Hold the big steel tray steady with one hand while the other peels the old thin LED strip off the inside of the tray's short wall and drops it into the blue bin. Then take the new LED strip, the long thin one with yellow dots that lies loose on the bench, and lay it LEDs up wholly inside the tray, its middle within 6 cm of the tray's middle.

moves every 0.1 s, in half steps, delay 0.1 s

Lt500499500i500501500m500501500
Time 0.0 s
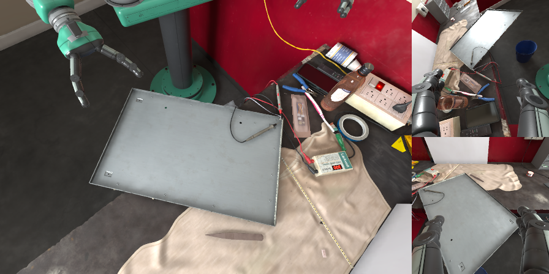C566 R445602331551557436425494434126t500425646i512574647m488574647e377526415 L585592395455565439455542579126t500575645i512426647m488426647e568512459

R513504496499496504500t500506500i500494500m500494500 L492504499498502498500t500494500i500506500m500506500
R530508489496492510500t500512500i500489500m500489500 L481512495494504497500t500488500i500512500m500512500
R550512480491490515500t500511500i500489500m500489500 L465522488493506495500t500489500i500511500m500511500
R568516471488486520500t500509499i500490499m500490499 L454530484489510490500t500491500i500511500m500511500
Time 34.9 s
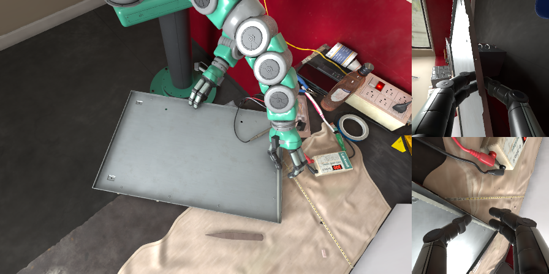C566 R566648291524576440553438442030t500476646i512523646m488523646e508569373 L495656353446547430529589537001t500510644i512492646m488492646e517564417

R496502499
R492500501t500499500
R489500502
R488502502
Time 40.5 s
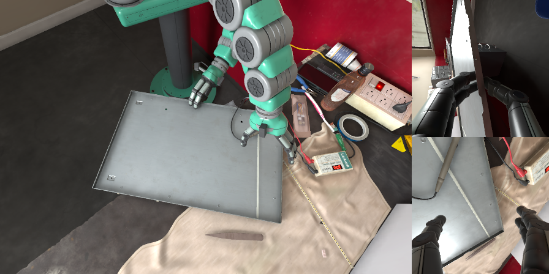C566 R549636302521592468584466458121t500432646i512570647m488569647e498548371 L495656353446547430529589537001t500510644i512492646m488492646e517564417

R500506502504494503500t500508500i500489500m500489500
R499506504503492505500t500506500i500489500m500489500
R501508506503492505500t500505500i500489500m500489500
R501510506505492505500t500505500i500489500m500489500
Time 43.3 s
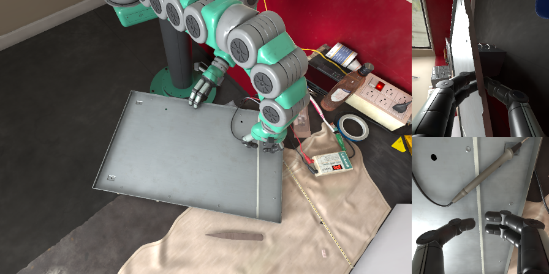C566 R549652309504600495599495488014t500484630i512515630m488515630e505578361 L495656353446547430529589537001t500510644i512492646m488492646e517564417

hold
R500500500
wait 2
R500504500
R502510500
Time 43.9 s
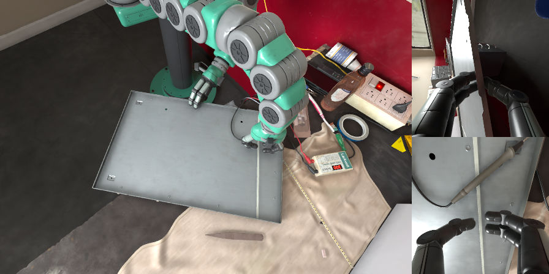C566 R549652309504600495599495488014t500484630i512515630m488515630e505578361 L495656353446547430529589537001t500510644i512492646m488492646e517564417

R502514500
R502514500
R500510500
hold
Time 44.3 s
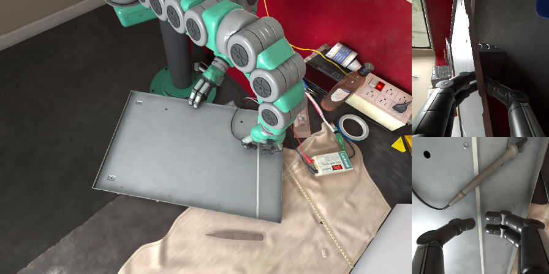C566 R549655309504600495599495488014t500484630i512515630m488515630e505580360 L495656353446547430529589537001t500510644i512492646m488492646e517564417

hold
hold
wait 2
R500502500
Li500504499m500505498
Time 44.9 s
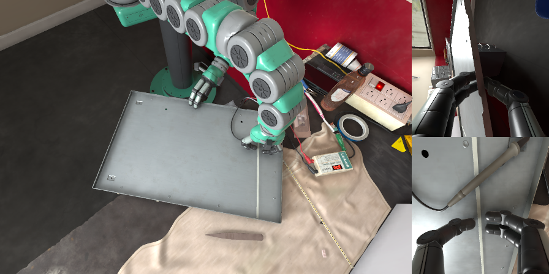C566 R549655309504600495599495488014t500484630i512515630m488515630e505580360 L495656353446547430529589537001t500510644i512492646m488492646e517564417

R500502500
hold
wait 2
R500502500
hold
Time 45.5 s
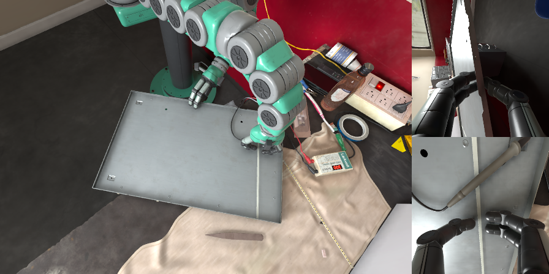C566 R549656309504600495599495488014t500484630i512515630m488515630e505580360 L495656353446547430529589537001t500510644i512492646m488492646e517564417

R500502500
hold
R500502498
R500504498
hold
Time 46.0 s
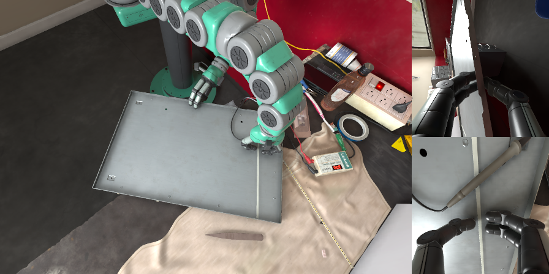C566 R549656309504600495599495488014t500484629i512515630m488515630e505581360 L495656353446547430529589537001t500510644i512492646m488492646e517564417

hold
hold
R501502506502500502500
R502502512503500505500
R501504516504500503500
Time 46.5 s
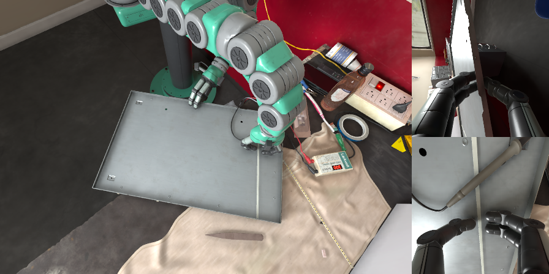C566 R549656309504600495599496488013t500484629i512515630m488515630e506582361 L495656353446547430529589537001t500510644i512492646m488492646e517564417

R502504514504500503500t500499501
R500504510
hold
R498506502
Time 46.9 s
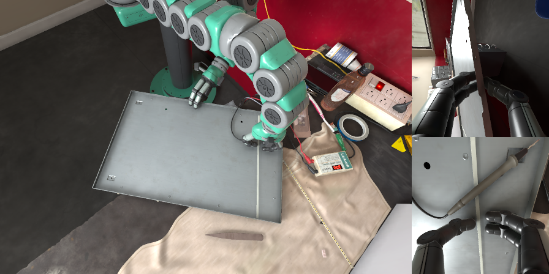C566 R550657312502600497599498488013t500484629i512515630m488515630e507583361 L495656353446547430529589537001t500510644i512492646m488492646e517564417

Rt500498502i500500501
hold
hold
Rt500502501i500497500m500497500
Rt500504501i500496501m500495500
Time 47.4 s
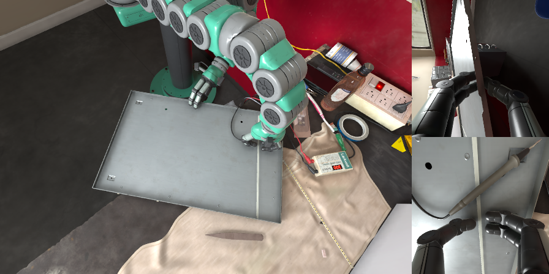C566 R549657312502600497599498488013t500485629i512515630m488515630e507583361 L495656353446547430529589537001t500510644i512492646m488492646e517564417

R502504500i500496500
Rt500503501i500496501m500495500
Rt500503500i500496500m500495500
Rt500503500i500496500m500495500
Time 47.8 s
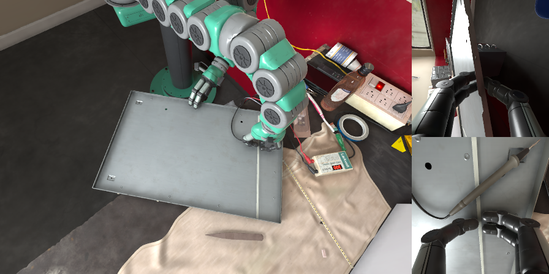C566 R549657312502600497599498488003t500489629i512510630m488509630e507583361 L495656353446547430529589537001t500510644i512492646m488492646e517564417

R500506500t500503500i500495500m500496500
R500502498500500500500t500498501i500501501m500502501 L500500500500500500500t500490496i500511496m500511496
Rt500499499i500501500m500500499 L500496498
hold
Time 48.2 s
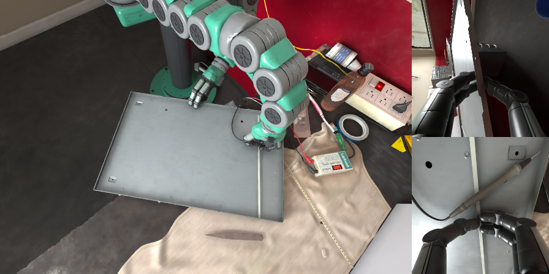C566 R550656312502600497599498488000t500490629i512507630m488506631e507583361 L495656352446546430528589536001t500511645i512492647m488493646e517564417

R500500498t500502499i500498499m500498499 Lt500488494i500508496m500507497
Rt500502500i500498500
Rt500503500i500498500
Rt500503499i500498500m500497499 Li500506497
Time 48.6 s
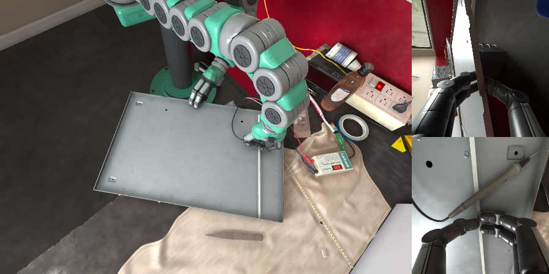C566 R550656312502600497599498488000t500490629i512507630m488507630e507585361 L495656352446546430528589536001t500511645i512494646m488493646e517564417

Ri500498499
hold
Rt500503498
R500500500498508500500e494472501
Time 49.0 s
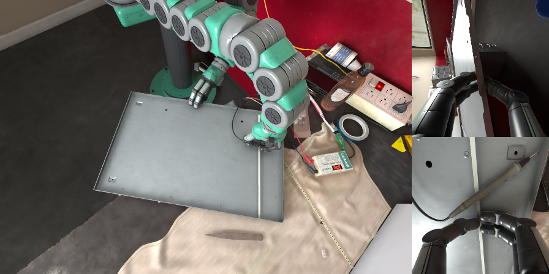C566 R550656312502600497599498488000t500491629i512507630m488506631e507585361 L495656352446546430528589536001t500511645i512493646m488493646e517564417

R498500500498516500500
R496498499496522501500
R498496500496528501500
R498496500496524499500
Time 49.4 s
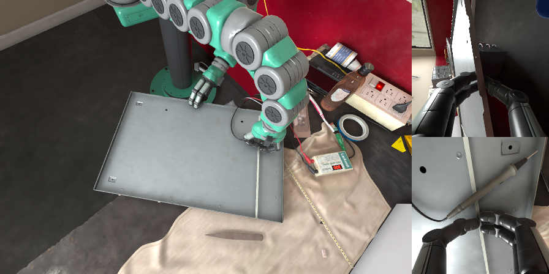C566 R549656311501600494597498475000t500491629i512506630m488507631e507579362 L495656352446546430528589536001t500511645i512493646m488493646e517564417

R498500500498518500500
hold
Lt500486493i500505498m500506498
hold
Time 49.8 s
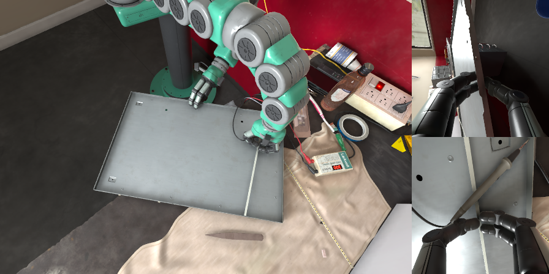C566 R549655311500600493593497465000t500491629i512506630m488507631e508576363 L495656352446546430528589536001t500511645i512493646m488493646e517564417

hold
hold
hold
hold
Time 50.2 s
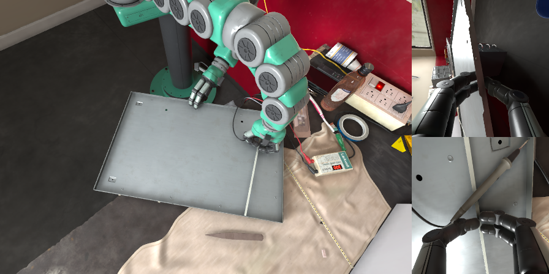C566 R549655311500600493594497465000t500491629i512506630m488507631e508576363 L495656352446546430528589536001t500511645i512493646m488493646e517564417

hold
hold
hold
hold
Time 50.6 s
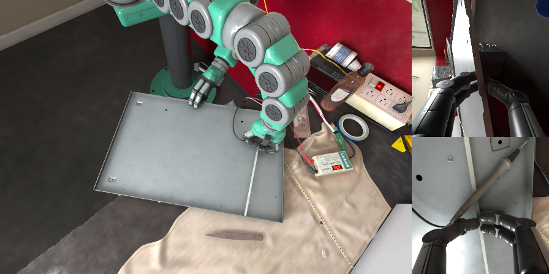C566 R549655311500600493594497465000t500491629i512506630m488507631e508576363 L495656352446546430528589536001t500511645i512493646m488493646e517564417

hold
hold
hold
R502504498500504500500
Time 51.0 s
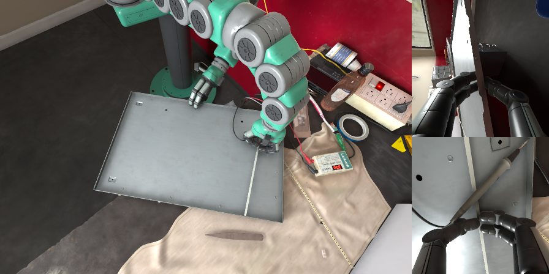C566 R549655311500600493594497465000t500491629i512506630m488507631e508576363 L495656352446546430528589536001t500511645i512493646m488493646e517564417

R503508496502506500500i500499500m500496497
R501508496500510498500
R499504496498514498500
R499500494498518498500
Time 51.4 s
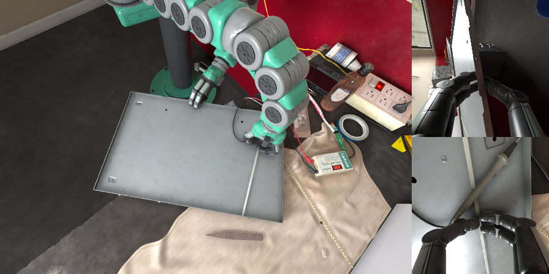C566 R549656311501600493591496459000t500490629i512506630m488507631e508580363 L495656352446546430528589536001t500511645i512493646m488493646e517564417

R501502494498518498500
R501502494498518498500
R501502494498518498500
R501502494498516498500 Li500504499m500506498
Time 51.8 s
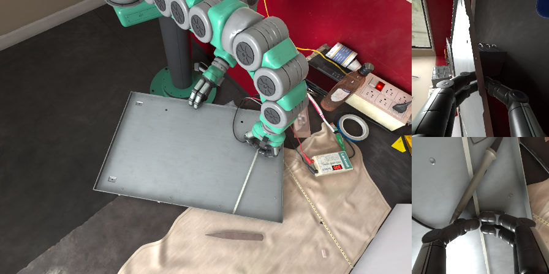C566 R549656309502600493586495449000t500491629i512506630m488507631e508579362 L495656352446546430528589536001t500511645i512493646m488493646e517564417

R499502496498512500500
R498502498498506500500
R500502498
hold
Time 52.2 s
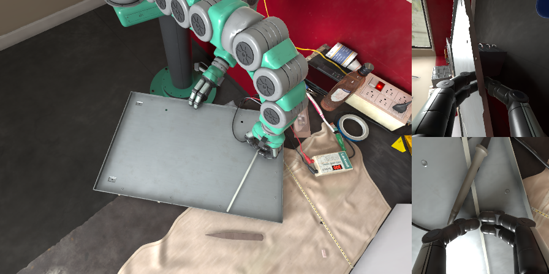C566 R549656308502600492581493441000t500491629i512506630m488507631e508578363 L495656352446546430528589536001t500511645i512493646m488493646e517564417

hold
hold
hold
hold
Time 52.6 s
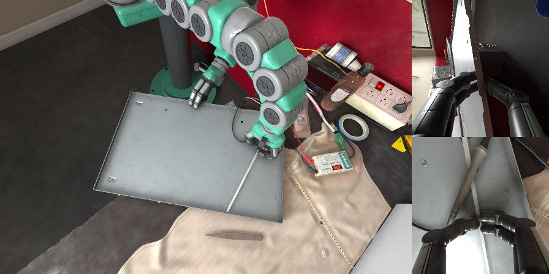C566 R549656308502600492581493441000t500491629i512506630m488507631e508578363 L495656352446546430528589536001t500511645i512493646m488493646e517564417

hold
hold
R496502497500506500500
R493502493500510500500
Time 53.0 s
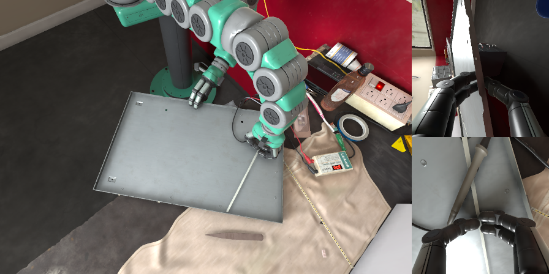C566 R549656308502600492580493441000t500491629i512506630m488507631e508578363 L495656352446546430528589536001t500511645i512493646m488493646e517564417

R489502490498512500500
R489500490498512500500
R489500492500512500500
R491502492500512500500
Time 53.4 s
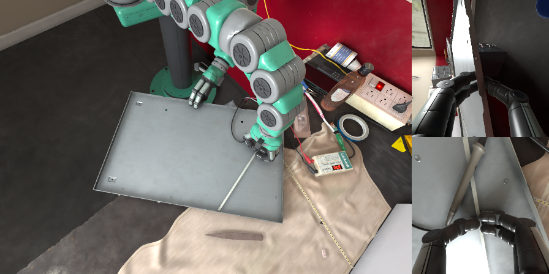C566 R547656307502600492575493434000t500491629i512506630m488507631e507578362 L495656352446546430528589536001t500511645i512493646m488493646e517564417

R491502490498514500500
R489500490498514500500
R486500489498514502500
R482502487500514502500
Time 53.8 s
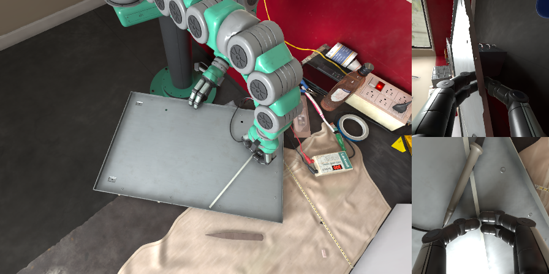C566 R545656305501600491568492427000t500491629i512506630m488507631e506579361 L495656352446546430528589536001t500511645i512493646m488493646e517564417

R480502487500514500500
R478500486498514500500
R478500486498514500500
R476498486498514500500
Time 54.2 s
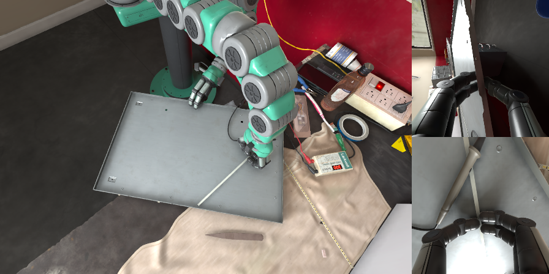C566 R541656302501600491561492421000t500491629i512506630m488507631e505578360 L495656352446546430528589536001t500511645i512493646m488493646e517564417

R474486487500512500500
R475472490500510500500
R471458493494506499500e490440512
R468450499492504497500e486416524
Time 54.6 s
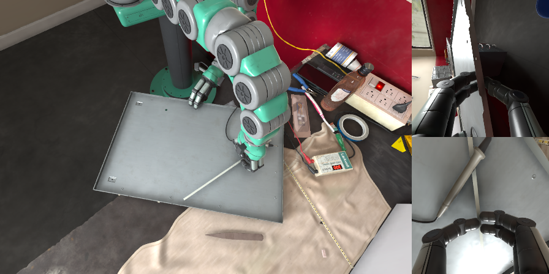C566 R535653299500599490553491415000t500491629i512507630m488507630e502574359 L495656352446546430528589536001t500511645i512493646m488493646e517564417

R465448502490504496500e475412528
R457444503487504494500e466412533
R457448505487504494500e462422534
R464458506491504494500e463442524
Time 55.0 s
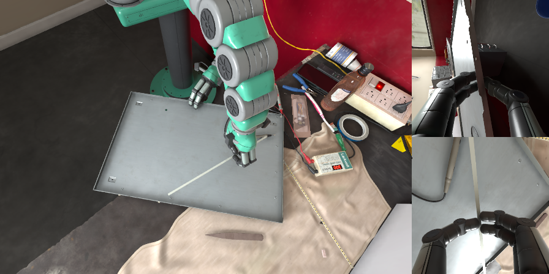C566 R526641300505598481550481415000t500491629i512507631m488507630e496555365 L495656352446546430528589536001t500511645i512493646m488493646e517564417

R475468502492504497500e471460513 Lt500486492i500503499m500505498
R488484502
hold
hold
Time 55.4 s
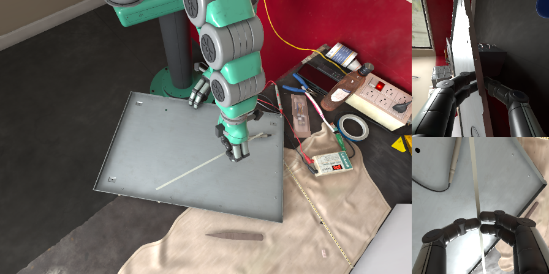C566 R522635300506597476547476415000t500491629i512507631m488507630e489545369 L495656352446546430528589536001t500510644i512492646m488493646e517564417

hold
R500500500
hold
R496500501
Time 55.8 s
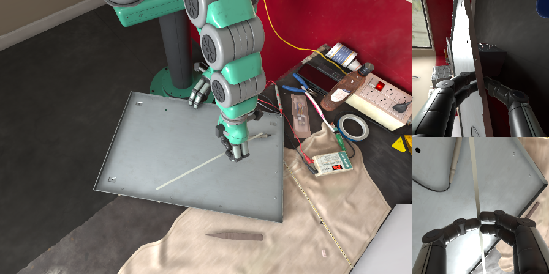C566 R522636300506597477547476415000t500491629i512507631m488507630e490546369 L495656352446546430528589536001t500510644i512492646m488493646e517564417

R477496504502506498500
R456492511505510495500
R430488517507516493500
R414480520510520491500
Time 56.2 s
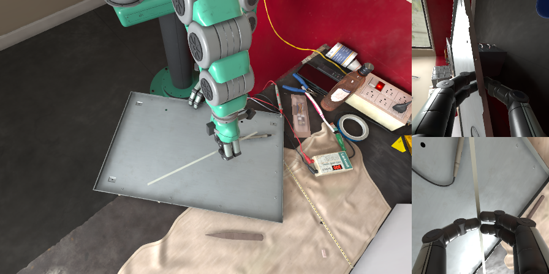C566 R517635301507597478544477413000t500491629i512507631m488507630e485543369 L495656352446546430528589536001t500511644i512492646m488493646e517564417

R403482522512522492500
R399478522512522492500
R397482523512522492500
R397478521512522490500
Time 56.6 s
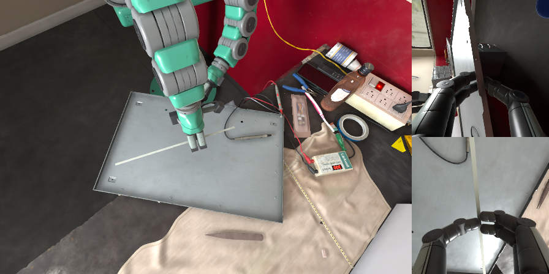C566 R494631307511598483526481405000t500491629i512507631m488506630e465534369 L495656352446546430528589536001t500510644i512492646m488493646e517564417

R396482525514524490500
R397480523513524492500
R397480523513522492500
R396484525514522490500
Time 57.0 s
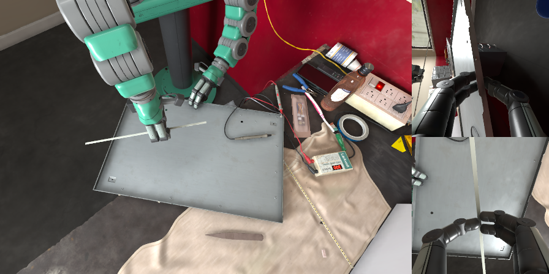C566 R472627313515598488508487401000t500491629i512507631m488506630e442527371 L495656352446546430528589536001t500510644i512492646m488493646e517564417

R396482525512522490500
R396484525510522489500
R397492532508520489500
R398496538506518489500
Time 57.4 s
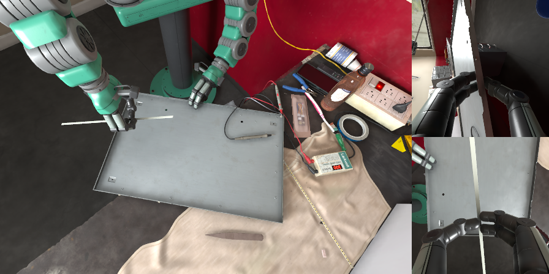C566 R450624319522597492491494401000t500491629i512507631m488506630e419524375 L495656352446546430528589536001t500510644i512492646m488493646e517564417

R402498542506518487500
R401504546504516487500
R406510553503514484500
R407512557501512484500e381530571
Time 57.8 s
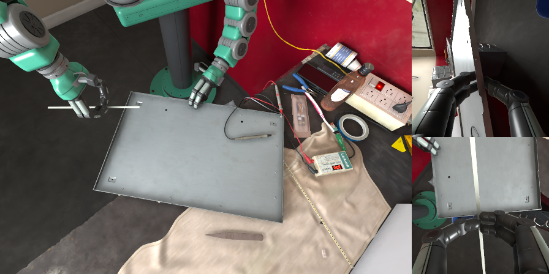C566 R430624329530595491478498402000t500491629i512507631m488506630e395525385 L495656352446546430528589536001t500511644i512492646m488493646e517564417

R411520562499510484500
R415520561497510483500
R419520559497508483500
R424520556496508485500e419534574
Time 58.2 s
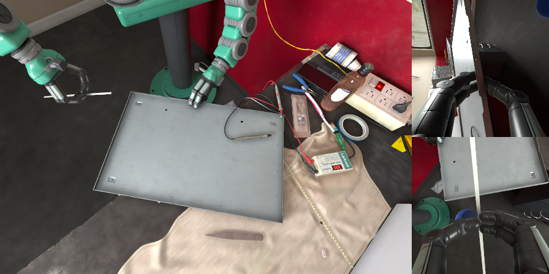C566 R412628342541590486470498405000t500491629i512507631m488506630e370532402 L495656352446546430528589536001t500511644i512492646m488493646e517564417

R430530553497508483500e429528563
R438540557497506481500e432532558
R446554558495504479500e432546554
R458570556494504477500e433564548
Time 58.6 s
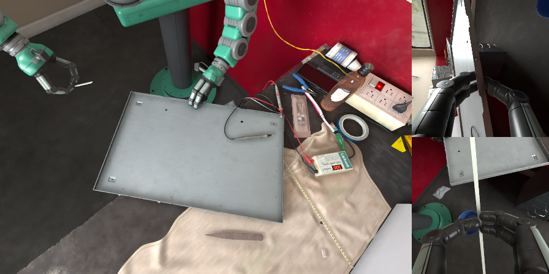C566 R398635354551583480465499406000t500491629i512507631m488506630e353539417 L495656352446546430528589536001t500511644i512492646m488493646e517564417

R479586551494502477500e439580534
R497592544493500479500e450588518
R510598536493498479500e459596503
R519598530493498481500i500498499m500497499e468600495
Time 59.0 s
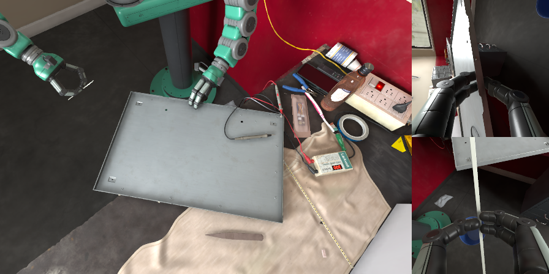C566 R395654364565571475463500407000t500491629i512507631m488506630e340556426 L495656352446546430528589536001t500511644i512492646m488493646e517564417

R524598526493496481500e478600488
R526596527493496481500e485602483
R526596525495496483500e493600479
R527594523494498485500e501592468
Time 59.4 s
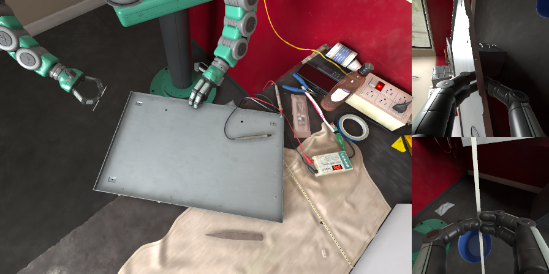C566 R400675370576558472466501406000t500491629i512507631m488506631e334580424 L495656352446546430528589536001t500511644i512492646m488493646e517564417

R527588521494498485500e505586458
R524584516496498487500e512580451
R524582514496496489500e521576445
R526578513495496491500e524578441
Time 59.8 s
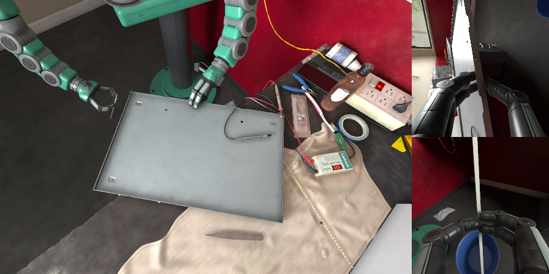C566 R406694375583547471467501406000t500491629i512507630m488506630e336600416 L495656352446546430528589536001t500511644i512492646m488493646e517564417

R525580510497498493500e524580439
R527580509497498491500e525586437
R525584506497500493500e522592441
R528586505499500494500e521596449
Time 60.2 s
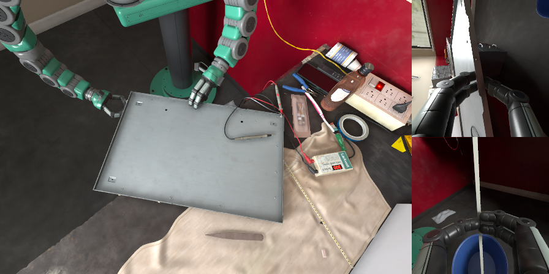C566 R412712377587540472469500405000t500491629i512506630m488505630e341618402 L495656352446546430528589536001t500511644i512492646m488493646e517564417

R532584505499500494500e527600458
R529582507499500496500i500497498e536594469
R519564505498500498500
R514540502498500498500
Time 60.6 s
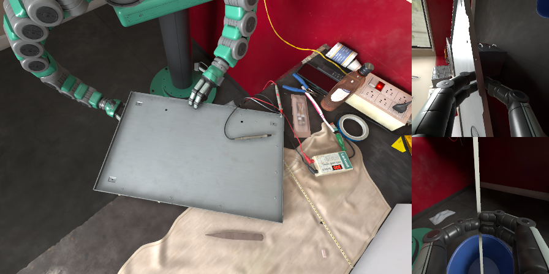C566 R418730378589535472470500405000t500491629i512506630m488505630e348641392 L495656352446546430528589536001t500511644i512492646m488493646e517564417

R506522501
hold
hold
hold
